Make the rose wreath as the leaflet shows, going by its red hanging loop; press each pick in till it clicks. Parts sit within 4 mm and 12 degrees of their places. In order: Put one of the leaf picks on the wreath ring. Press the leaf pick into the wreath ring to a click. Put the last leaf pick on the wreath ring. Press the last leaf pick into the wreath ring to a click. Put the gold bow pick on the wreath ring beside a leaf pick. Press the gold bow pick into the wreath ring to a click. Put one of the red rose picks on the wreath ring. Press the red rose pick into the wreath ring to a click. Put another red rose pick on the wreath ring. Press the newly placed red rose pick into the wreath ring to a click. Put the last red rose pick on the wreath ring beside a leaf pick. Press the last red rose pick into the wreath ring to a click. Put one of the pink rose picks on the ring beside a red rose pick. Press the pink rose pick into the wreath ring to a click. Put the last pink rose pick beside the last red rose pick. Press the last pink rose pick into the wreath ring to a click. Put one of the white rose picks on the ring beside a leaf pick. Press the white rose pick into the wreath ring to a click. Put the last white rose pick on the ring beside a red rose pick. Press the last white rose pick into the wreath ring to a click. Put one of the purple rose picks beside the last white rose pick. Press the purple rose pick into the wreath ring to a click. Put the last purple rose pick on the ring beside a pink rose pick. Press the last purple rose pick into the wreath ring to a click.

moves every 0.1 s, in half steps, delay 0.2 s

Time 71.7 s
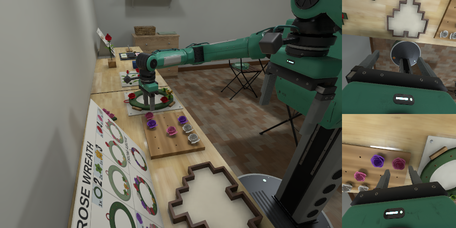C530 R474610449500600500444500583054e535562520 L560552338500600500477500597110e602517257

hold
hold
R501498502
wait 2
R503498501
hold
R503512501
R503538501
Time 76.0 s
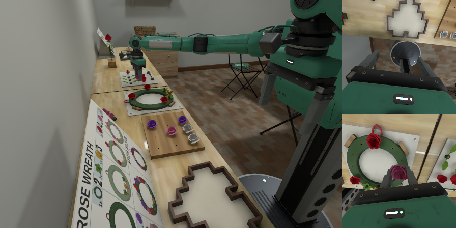C530 R448603530500600500441500581039e541551533 L560552338500600500477500597110e602517257

hold
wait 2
R503496497
hold
hold
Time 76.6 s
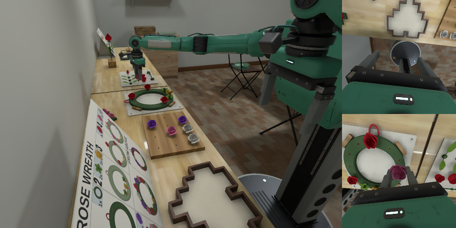C530 R448603530500600500441500581039e542551533 L560552338500600500477500597110e602517257

hold
R502532499
R501564502
R500568500
R500548500
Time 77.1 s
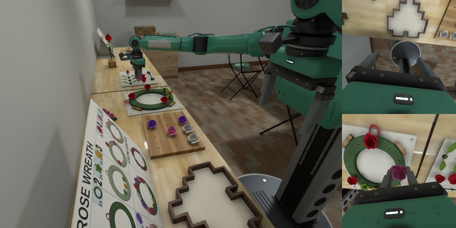C530 R448608530500600500441500581039e541553532 L560552338500600500477500597110e602517257

R504532498500498500500
R504522498
R504520498
R502518499
